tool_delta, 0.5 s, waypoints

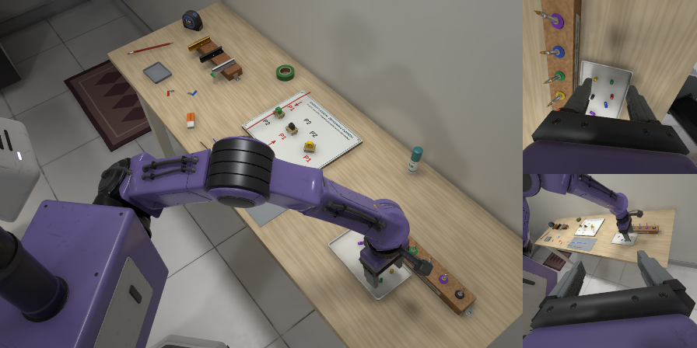R -28 660 116, 32 45 84, 89 17 -43, 94. L 197 952 427, 13 99 -1, -81 9 -58, 63. Camera 1014, -7 80 60, 100 8 0

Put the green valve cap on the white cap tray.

R500500500500500500500 L497504445532521532517
